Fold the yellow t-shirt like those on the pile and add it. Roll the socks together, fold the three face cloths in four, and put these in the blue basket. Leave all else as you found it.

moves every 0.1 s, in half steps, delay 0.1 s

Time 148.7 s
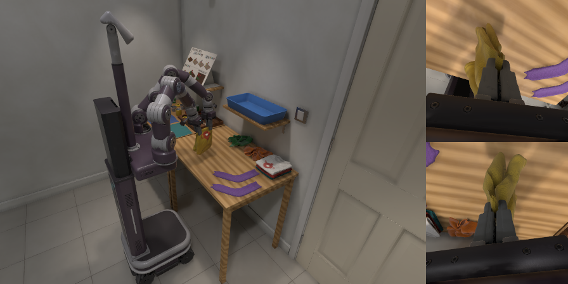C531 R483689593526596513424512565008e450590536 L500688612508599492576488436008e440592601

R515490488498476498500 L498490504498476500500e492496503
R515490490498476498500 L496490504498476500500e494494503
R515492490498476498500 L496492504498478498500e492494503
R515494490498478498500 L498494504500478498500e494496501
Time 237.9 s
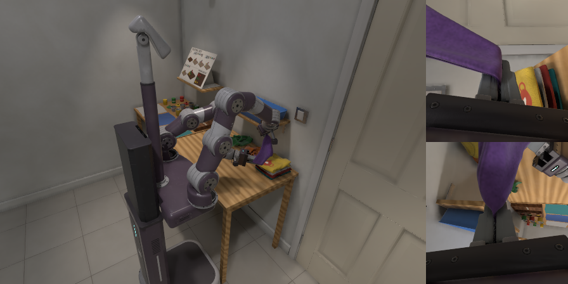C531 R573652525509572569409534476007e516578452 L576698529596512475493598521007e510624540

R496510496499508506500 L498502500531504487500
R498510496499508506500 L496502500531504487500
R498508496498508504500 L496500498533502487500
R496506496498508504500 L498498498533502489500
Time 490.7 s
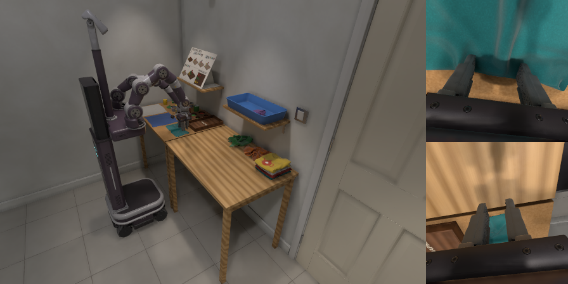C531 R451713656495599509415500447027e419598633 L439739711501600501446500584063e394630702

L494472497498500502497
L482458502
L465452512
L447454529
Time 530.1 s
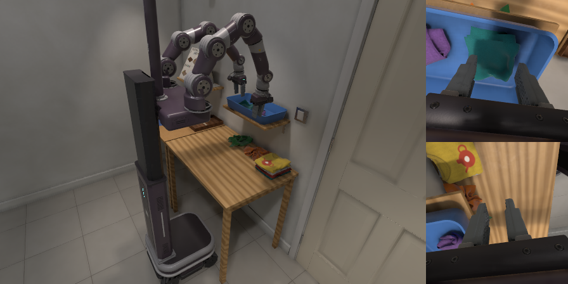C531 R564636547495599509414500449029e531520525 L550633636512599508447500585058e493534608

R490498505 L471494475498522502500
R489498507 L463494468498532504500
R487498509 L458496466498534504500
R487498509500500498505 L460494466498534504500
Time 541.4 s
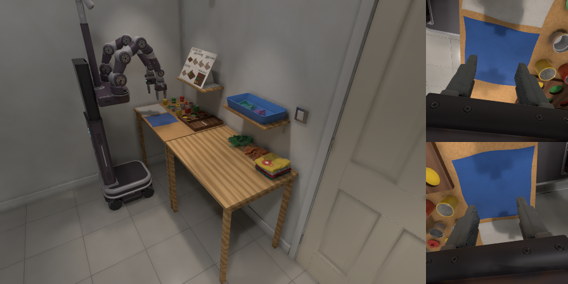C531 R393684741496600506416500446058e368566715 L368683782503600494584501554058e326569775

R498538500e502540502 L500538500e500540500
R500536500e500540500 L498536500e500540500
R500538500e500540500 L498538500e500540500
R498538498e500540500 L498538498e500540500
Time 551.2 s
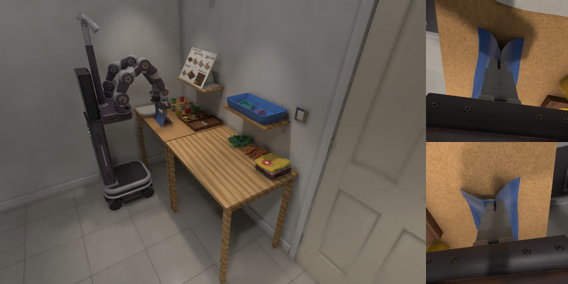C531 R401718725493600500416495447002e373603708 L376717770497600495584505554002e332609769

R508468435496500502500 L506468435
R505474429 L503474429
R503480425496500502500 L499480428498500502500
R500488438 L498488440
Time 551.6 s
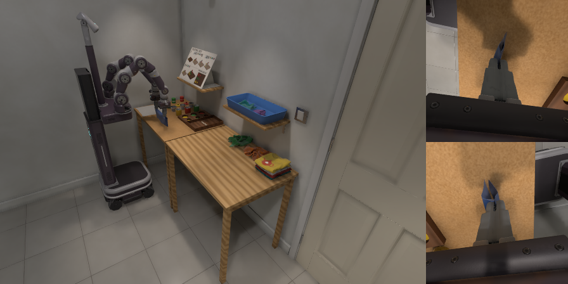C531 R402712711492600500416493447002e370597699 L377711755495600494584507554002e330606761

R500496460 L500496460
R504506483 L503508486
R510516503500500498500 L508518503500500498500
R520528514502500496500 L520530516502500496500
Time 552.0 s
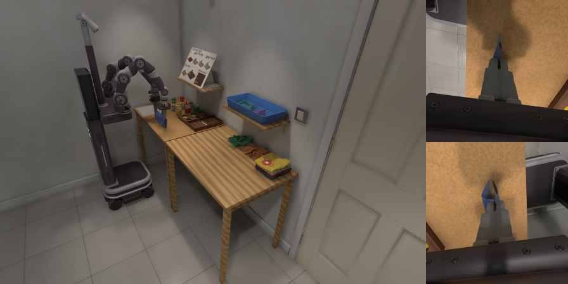C531 R403712703491600499416492447002e371597694 L378711748495600493584508554002e331606757

R528538519501500494500 L528542521
R534544523501500494500 L533546525504500496500
R537546524 L535546525
R535544525504500496500 L533546525504500496500
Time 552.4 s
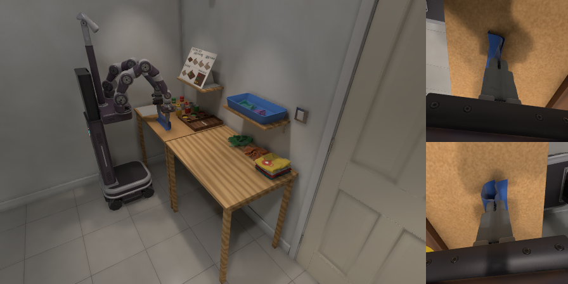C531 R410721708493600500416494446002e378603697 L385720752497600494584505553002e337613758

R535544525503500494500 L533546525
R532544523503500494500 L533548525501500494500
R532546523 L533548525503500494500
R537542524502500496500 L535544527
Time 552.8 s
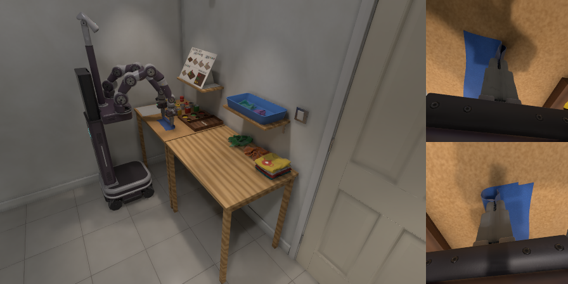C531 R418731713496600502416497446002e386612701 L393730757500600496584503553002e344622760

R537536524501500494500 L535540527502500496500
R530524521 L528528521502500496500
R520512514 L518514516
R509504507 L507508509
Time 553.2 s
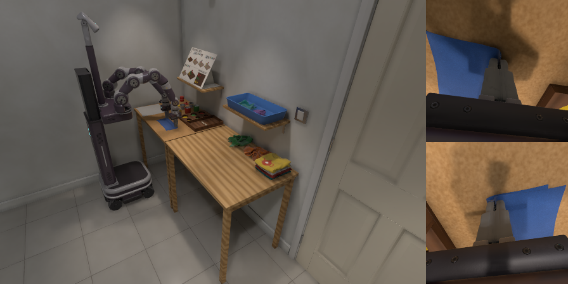C531 R425738717498600502416499446002e391621704 L400737762502600497585500553002e349631763

hold
hold
hold
hold
R507494505505500493521 L505496506503500494520
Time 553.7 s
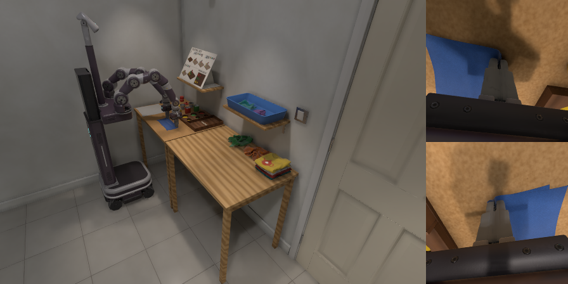C531 R426739718498600503416500446002e392622705 L401738762502600497584500553002e350633763

R513492509509500487500 L511494511509500487500
R509494507511500485500 L507494507511498485500
R498498502511500485500 L500496502511500485500
R496500496 L496500498507500489500
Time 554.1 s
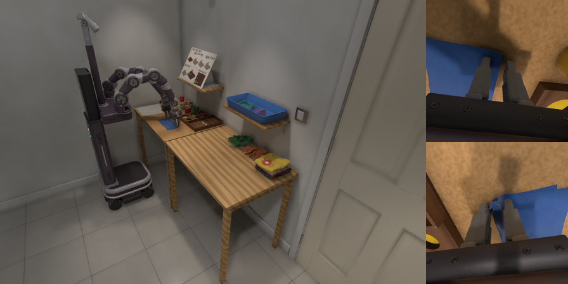C531 R428738719507599509416511447023e391621704 L403737764510599503584490554022e348631762

R494502497502500496500 L494502497
L496502498
hold
hold
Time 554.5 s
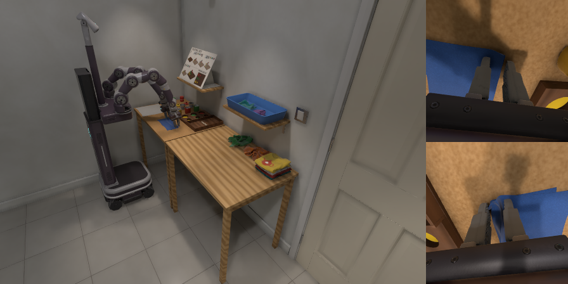C531 R427739719510599511417514447023e390620703 L402738763514599505583486553022e347630761

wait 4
R498498502
hold
hold
hold
L498500500
R498500500 L498502500
R498502500 L498502500
R498502500
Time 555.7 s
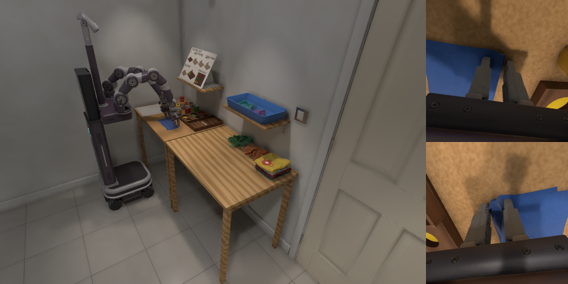C531 R427739719510599511417514447023e390620703 L402738763514599505583486553022e347630761

R498502500 L498504500
hold
R500504502 L500504502
R505504506
R507502507500500500497 L502502504
R509502507500500500509 L504502504
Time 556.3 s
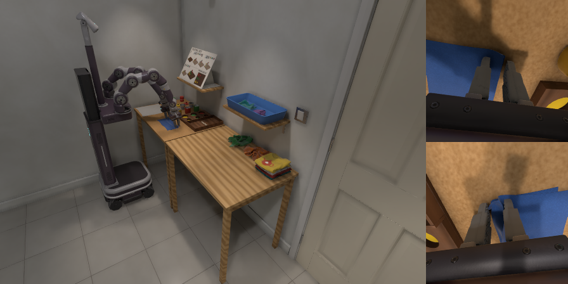C531 R428739719510599511417514447023e391621703 L402738763513599505583486553022e348630761

R509502507 L504502504
R509500507 L504502504
R509500507 L503502506
R509500507 L503502506
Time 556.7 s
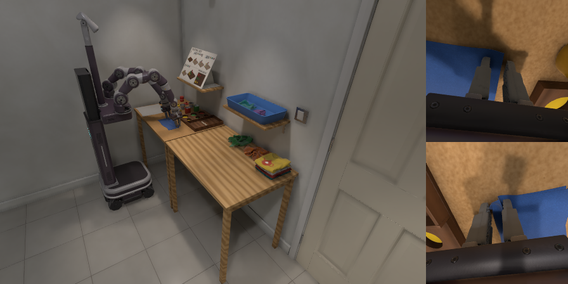C531 R430739721510599510417514447020e391622704 L404738764513599505583486553022e348631761

R507502507 L502502504
R509500509 L502502504
R507500507 L502502504
hold
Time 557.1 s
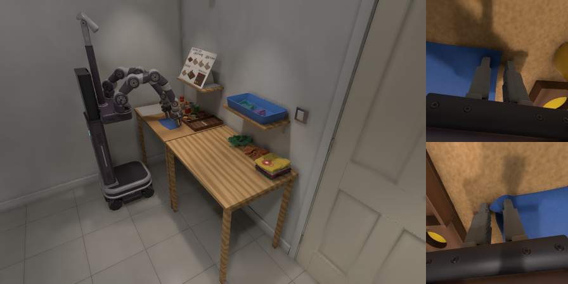C531 R432739722509599510417513447022e392623705 L404738764513599505583486553022e348631762

hold
hold
R500482502500500500500 L500484502498500500500
R502464502498502502503 L502466504496500502500
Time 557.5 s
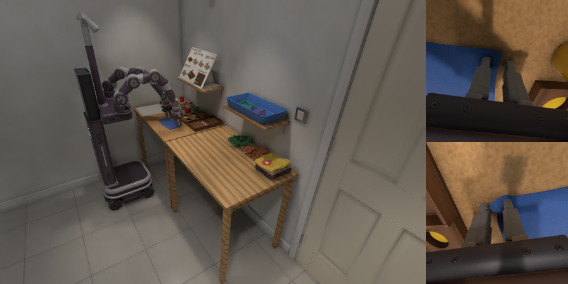C531 R432739722509599510417513447022e392623705 L404738765513599505584486553022e348631762

R500458502496512504500 L498456504496500502500
R494464499497522506504 L492456503496500502500
R494474497499528506500 L484464506496500504500
R493482495499532506503 L479470510496500504500
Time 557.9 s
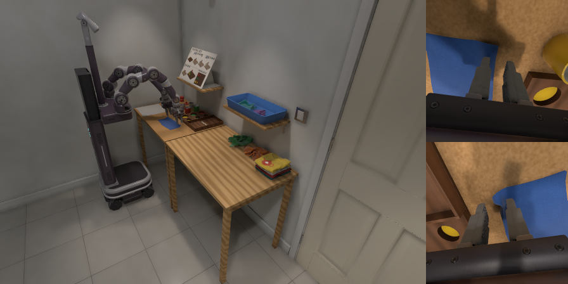C531 R432731722507599507411510456029e390618704 L404729765511599502584489554022e346626763

R491486493496534504500 L473474513496500502500
R489488493496534504504 L467480515496500502497
R487488493496532504500 L464482518
R487490491499532506504 L462484520498500504500
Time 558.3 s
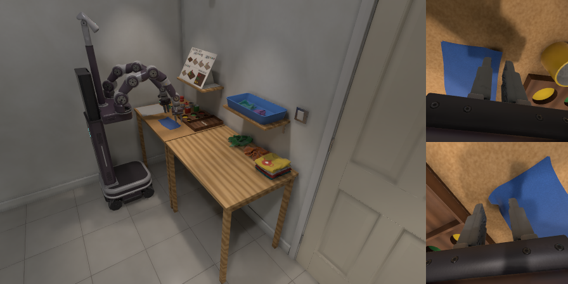C531 R431728721505600504402505480036e388616704 L398724768509600499584493554019e343620765

R487494491499534506500 L460486522
R487496491496534504503 L460488522498500502500
R489496493496532504500 L464488522496500502500
R489496493498532504500 L464490522498500502497
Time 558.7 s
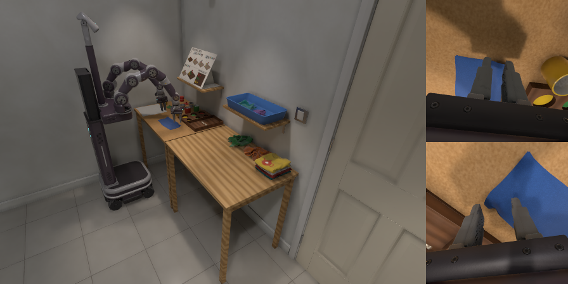C531 R428727719502600501400502506043e388614704 L390721773508600498584495554019e338615768

R491498495500534502500 L466492521498500502500
R491500495500534500505 L466492523
R491500495500532500500 L466490525
R491500495500532500500 L466490525498500502500
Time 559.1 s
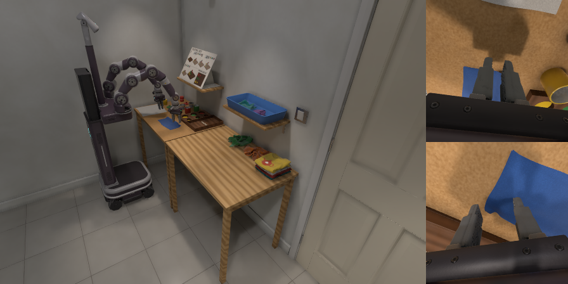C531 R427728717500600501405500531048e387614704 L383720778507600496584496554016e334611772

R491500495500534500500 L464492526
R491500495500534500504 L464494526500500502497
R491500495500534500500 L465494528
R493502495500534500503 L463494530498500502500
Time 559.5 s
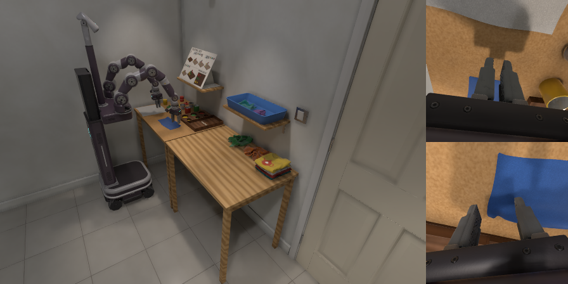C531 R426728716501600500416500554052e387614703 L376718784506600496584498554013e330608775

R493504495500534500500 L463494530
R492504497500534500500 L463494532
R492504497500534500500 L463496532
R493506495502532500503 L463498532498500502503
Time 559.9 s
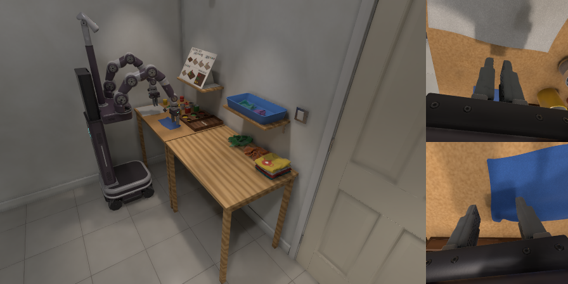C531 R424729715501600500433500575055e387614703 L368717791505600494584499554013e325606779

R496506496502524500500 L470498525
R496502498500516500500 L481498516500500500495
L491498507
hold
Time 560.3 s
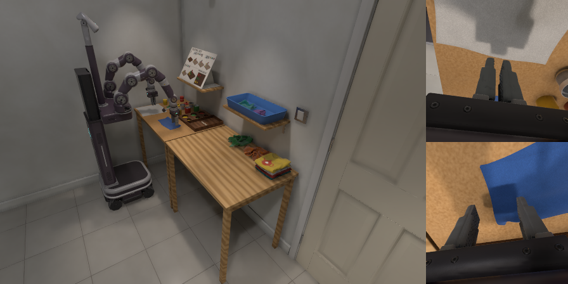C531 R424730715501600500446500584058e387614703 L363717795505600494584500554011e322605782

hold
hold
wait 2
R496506504498500500500
R495514509498500498500
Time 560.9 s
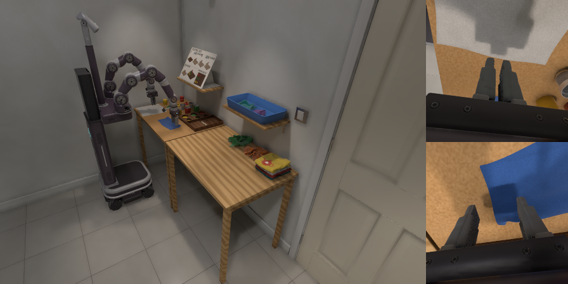C531 R424730715501600500446500584058e387614703 L363717795504600494584500554011e322604782

R495526511496500496500
R495534509494500497500
R494532505
R496520500
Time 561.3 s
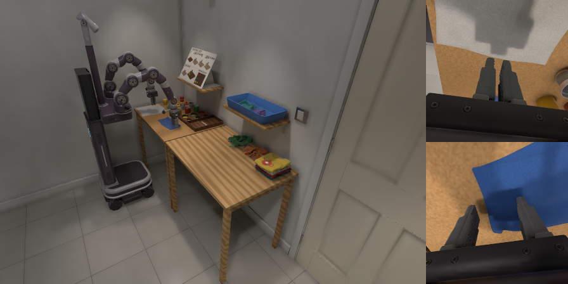C531 R423737717502600496446504584058e389618706 L363717795504600494584500554011e322604782

R498508498
hold
hold
R498498500
R498502500
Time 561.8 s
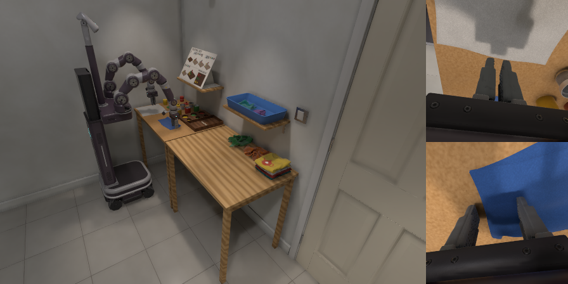C531 R423739717502600497446504584058e390620707 L363717795504600494584500554011e322604782

R498504500
R498504500
R498504498
hold
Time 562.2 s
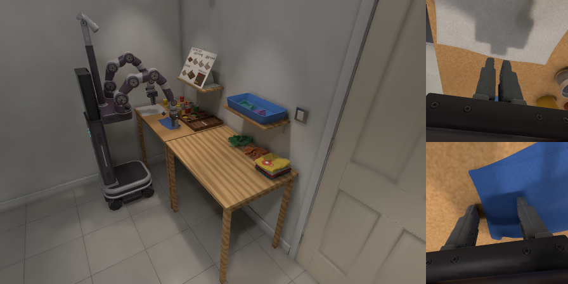C531 R423740717502600497446504584058e390621707 L363717795504600494584500554011e322604782

R498506500 L498500500
hold
hold
R496504502
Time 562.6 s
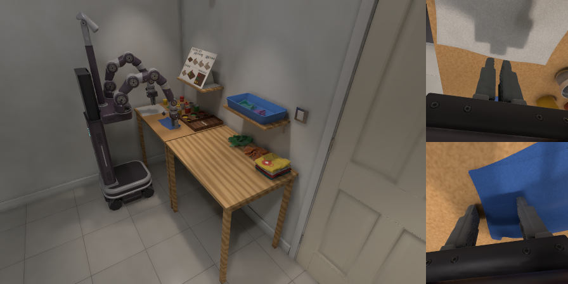C531 R423740717502600497446503584058e390621707 L363717795505600494584500554011e322605782

R494504505
R493504507
R493504507
R493506507
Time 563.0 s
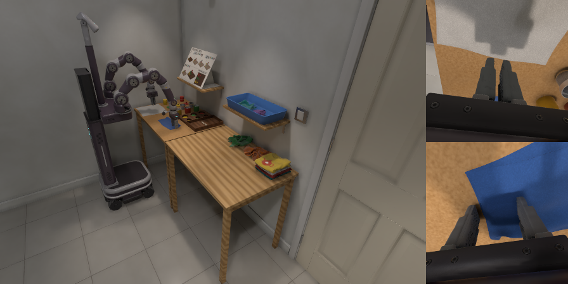C531 R422740718502600497446504584058e390621707 L363717795504600494584500554011e322605782

R493506507
R491504507
R490506505
R492506505500500502500
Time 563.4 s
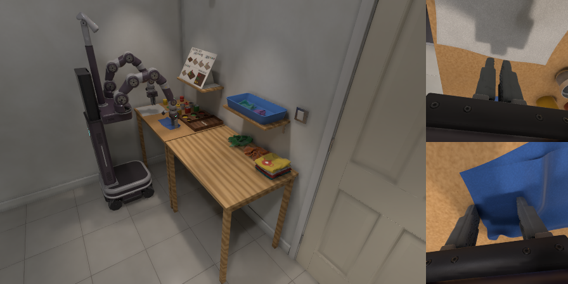C531 R421740720502600497446504584058e389621708 L363717795504600494584500554011e322605782

R494504503504500504500
R496504500506500503500
R496504500504500504500
R496502500502500502500
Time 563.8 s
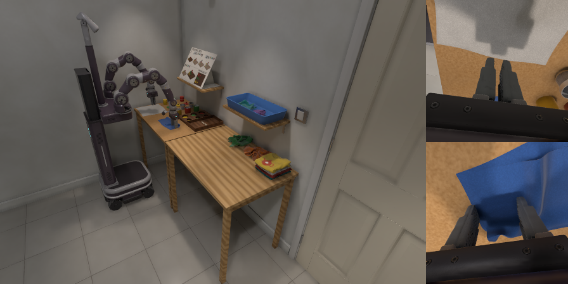C531 R421740720500600501446499584058e390621708 L363717795504600494584500554011e322605782

R496504500
hold
hold
hold
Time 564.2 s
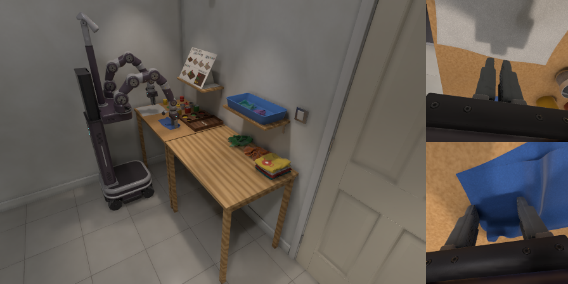C531 R421740720500600501446499584059e390621707 L363717795504600494584500554011e322604782

hold
hold
R496506500
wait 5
R494504501500502500496
R494504503
hold
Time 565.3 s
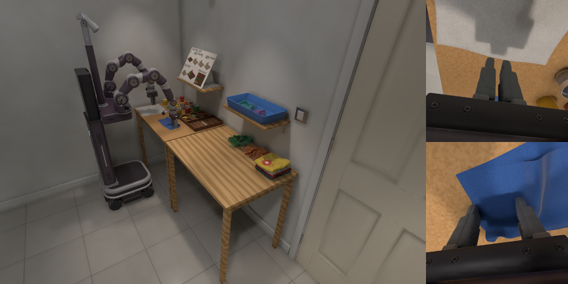C531 R421740720500600500447500584054e390621708 L363717795504600494584500554011e322605782

R496506500
R496506500502500500496
hold
R496506500500500502500
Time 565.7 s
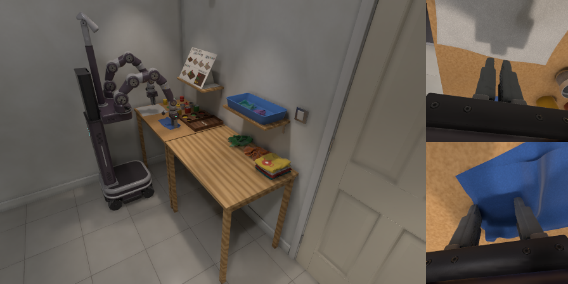C531 R421740721500600501446499584051e390621708 L363717795504600494584500554011e322604782

hold
R494506501500500500496
R494506503
hold
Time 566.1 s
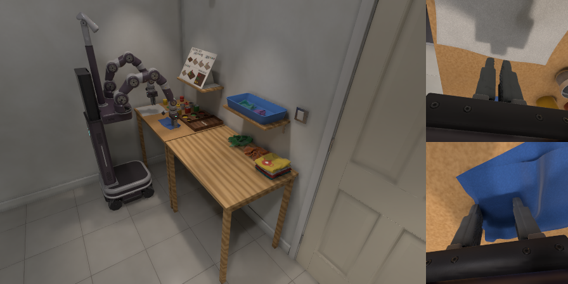C531 R421740721500600500446500584047e390621708 L363717795504600494584500554011e322605782

hold
R494504501502500502496
hold
R494506501500500500500
hold
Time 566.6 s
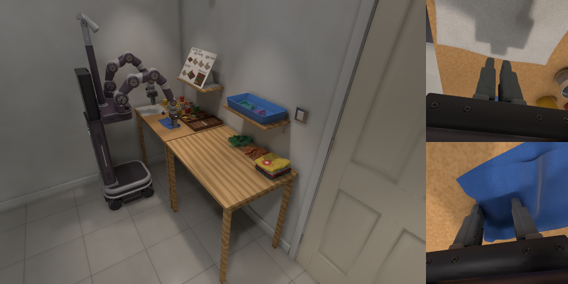C531 R420740721499600501446499584043e390621708 L363717795504600494584500554011e322605782

R494506501500500502496
R494506503
hold
hold
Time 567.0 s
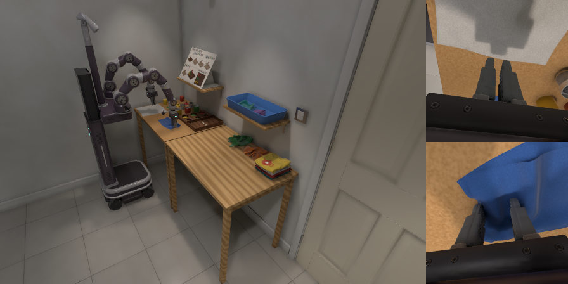C531 R420740721499600500446499584040e390621708 L363717795504600494584500554011e322604782

R494506501502500500496
R494506503
hold
hold
R494504503500500502496
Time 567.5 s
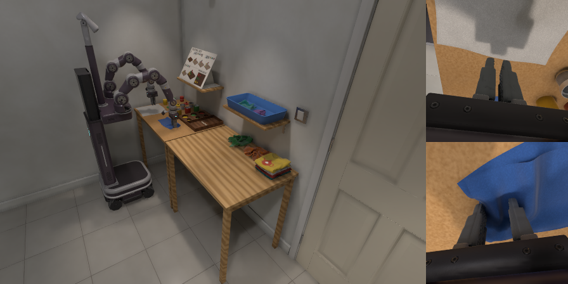C531 R420740721500600501446499584036e389621708 L363717795504600494584500554011e322605782

hold
R494506501
hold
R494506503500500500496
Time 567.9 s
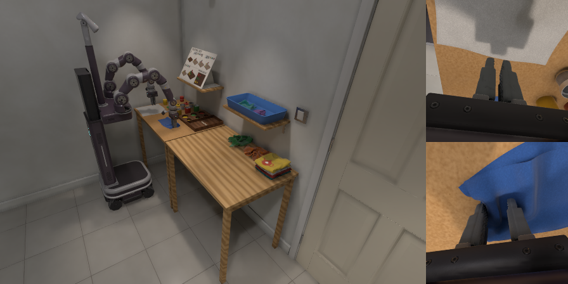C531 R420740721500600501446499584032e389621708 L363717795504600494584500554011e322605782

hold
hold
hold
R494506501502500502496
R494506503
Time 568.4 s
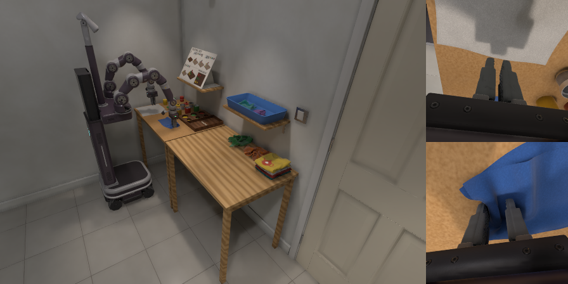C531 R420740722500600500446500584028e389621709 L363717795504600494584500554011e322605782

hold
hold
R494504503500500500496
hold
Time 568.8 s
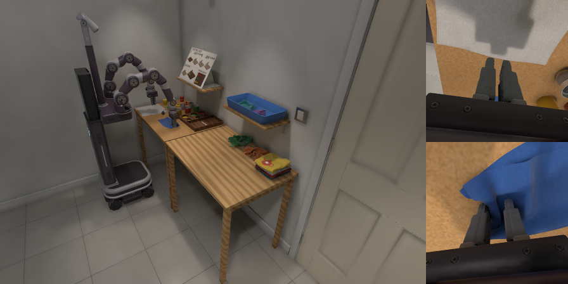C531 R420740722500600501446499584025e389621709 L363717795504600494584500554011e322605782

R494506501
hold
R494506501500500502496
R494506503
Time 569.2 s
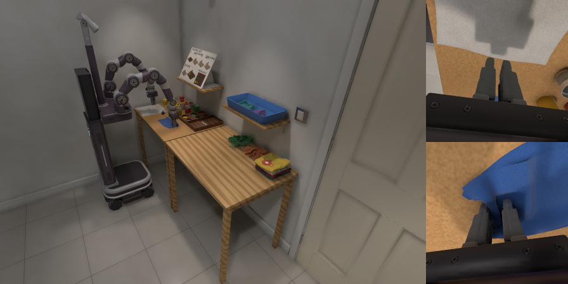C531 R420740722500600501446499584017e389621709 L363717795504600494584500554011e322604782

hold
hold
R494506501500500500496
R494506503
hold
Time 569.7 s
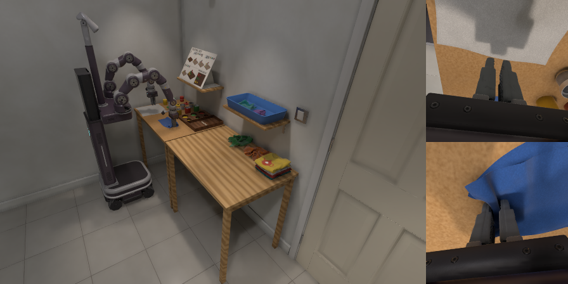C531 R420740722500600500446500584014e389621709 L363717795504600494584500554011e322605782

hold
R494504501502502502497
R492506503500502502506
R492506503500500500490
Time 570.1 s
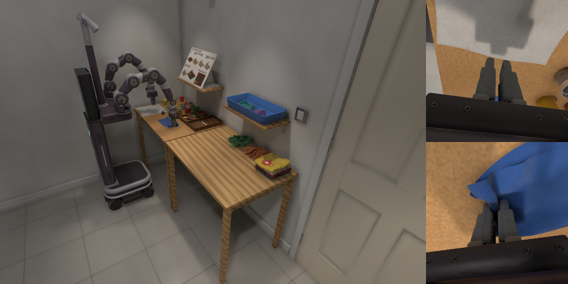C531 R420740723500600501446499584011e389621709 L363717795504600494584500554011e322605782

hold
hold
R494506499500500502500
hold
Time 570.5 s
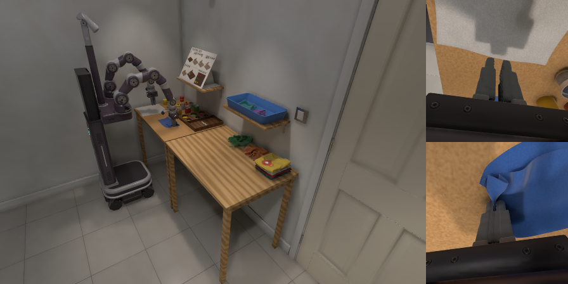C531 R419740723500600501446500584003e389621709 L363717795504600494584500554011e322604782

hold
hold
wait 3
R496490500
R492480505
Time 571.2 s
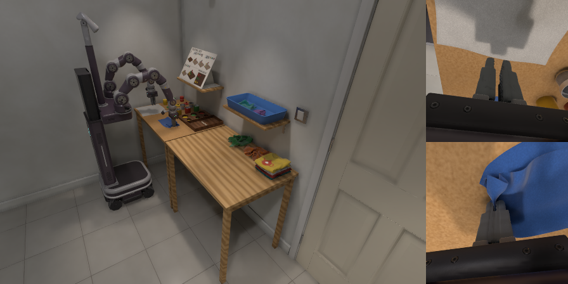C531 R419740723500600501446499584003e389621709 L363717795504600494584500554011e322604782

R489464511
R484452518
R477450526
R471454535498500502500
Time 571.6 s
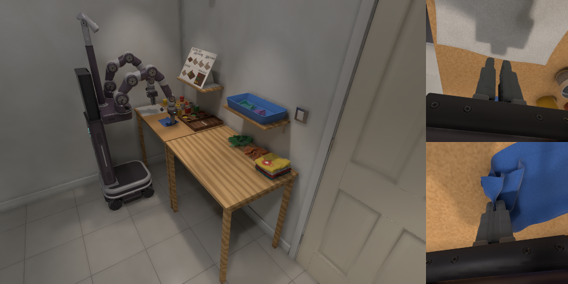C531 R417732726500600501446499584003e385616710 L363717795504600494584500554011e322604782

R466464542
R462474544
R460482546
R461490548
